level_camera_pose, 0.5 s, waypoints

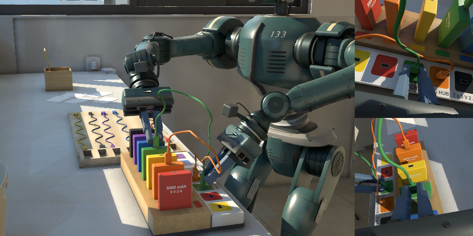R -48 296 989, 20 67 -71, -96 1 -27, 12. L 69 374 954, -69 70 -19, -27 0 96, 15. Base. Camera 431, 0 25 97, 100 -1 0
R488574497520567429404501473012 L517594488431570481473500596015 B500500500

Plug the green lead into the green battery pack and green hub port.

R488576497520569431404501473000 L517598488432571481473500596000
